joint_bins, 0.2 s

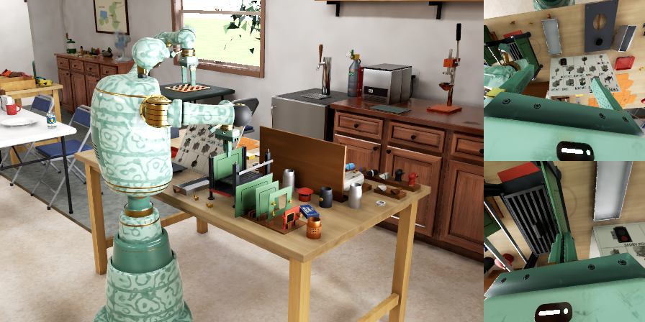R joints 91 17 -97 100 115 -100 89, 420 -24 186, 1 -1 -100, -43 90 -1, 4. L joints 145 44 -97 117 -87 122 -148, 309 170 499, 0 0 -100, 0 100 0, 110. Torso joints 379. Base. Camera -436 -2069 872, 39 87 -31, 91 -41 0

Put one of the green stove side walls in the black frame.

128 127 128 127 128 128 128 43 128 128 128 128 128 128 128 255 128 128 128 128
